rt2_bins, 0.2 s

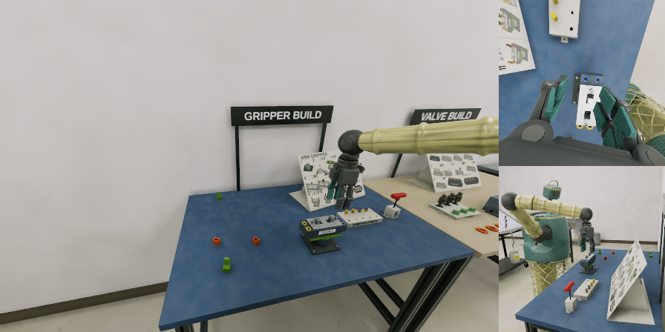R 680 -367 184, -1 1 -100, -100 1 1, 56. Base. Camera 143 -3 560, 92 -3 -39, -3 -100 0

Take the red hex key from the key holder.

0 142 84 129 128 128 132 128 128 128 128
